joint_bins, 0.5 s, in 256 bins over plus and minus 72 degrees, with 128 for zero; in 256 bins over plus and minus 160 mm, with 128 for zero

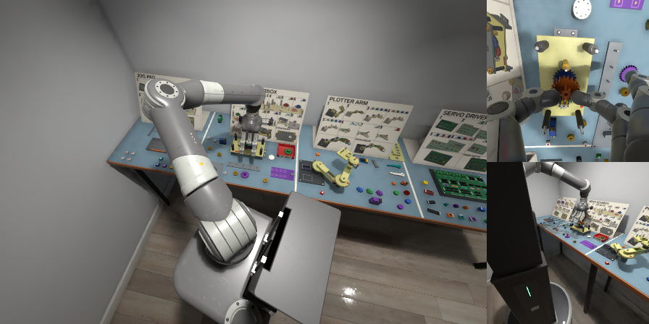R joints 27 68 -67 100 45 80 115, 226 -523 106, -1 5 -100, -25 97 5, 15, tips 0 -23 158, 30 95 176, 0 15 161, -30 95 176. Torso joints 866. Base. Head -64 56. Camera -29 92 874, 25 -50 -83, -90 -44 0

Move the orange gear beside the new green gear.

129 129 130 128 130 126 124 0 128 128 128 128 128 128 128 128 128 128 128 128 128 128 128 128 128 128
